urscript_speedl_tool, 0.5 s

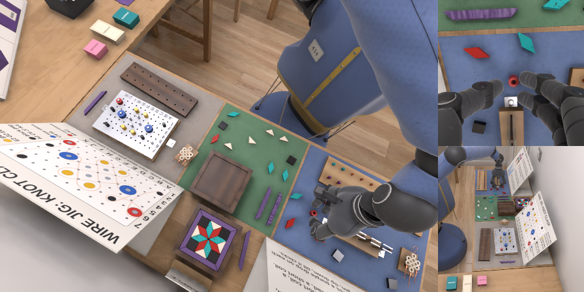R 298 588 27, 0 100 0, 56 0 83, 19, tips 0 -22 177, 15 20 178, -15 20 178. Base. Camera 634, 6 94 34, 100 -6 0

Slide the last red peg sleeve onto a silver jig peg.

speedl(in_tool([0.000, 0.001, 0.042, 0.00, 0.00, 0.00]), a=5)
rq_move(222)
set_thumb([0.000, 0.000, 0.000])
set_index([0.000, 0.000, 0.000])
set_middle([0.000, 0.000, 0.000])
set_base([0.000, 0.000, 0.000])
